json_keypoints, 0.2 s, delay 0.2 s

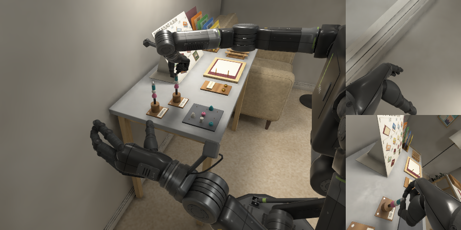R 602 -176 146, 0 0 -100, -12 -99 0, 2, tips 17 34 106, 18 58 108, 7 45 62, -10 43 56, -22 41 51. L 475 363 335, 76 -65 5, -60 -73 -32, 96, tips 15 12 123, 21 -106 124, 4 -106 125, -13 -107 122, -28 -104 102. Base. Camera 221 640 662, 34 -69 -64, -90 -43 -2
{"right": {"points": [601.9, -175.6, 266.4, 603.4, -164.8, 146.4, 600.6, -186.9, 146.4], "thumb": [16.8, 34.4, 106.2], "index": [18.3, 58.2, 107.5], "middle": [6.8, 45.0, 62.3], "ring": [-10.3, 42.5, 55.9], "little": [-21.9, 41.4, 50.7]}, "left": {"points": [384.1, 440.3, 329.9, 440.6, 320.3, 316.9, 510.4, 405.2, 354.0], "thumb": [15.0, 12.0, 123.1], "index": [21.1, -105.6, 124.2], "middle": [4.0, -106.2, 125.3], "ring": [-12.6, -106.9, 121.5], "little": [-28.2, -104.4, 102.2]}, "base": [0.0, 0.0, 0.000]}

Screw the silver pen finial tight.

{"right": {"points": [601.6, -176.1, 265.9, 600.5, -163.2, 145.9, 602.4, -189.1, 145.9], "thumb": [16.6, 31.6, 106.5], "index": [17.4, 60.8, 108.0], "middle": [6.8, 44.2, 62.8], "ring": [-10.6, 42.4, 55.6], "little": [-21.4, 41.4, 50.6]}, "left": {"points": [383.8, 440.2, 329.9, 440.3, 320.2, 316.8, 510.1, 405.0, 354.1]}, "base": [0.0, 0.1, 0.000]}
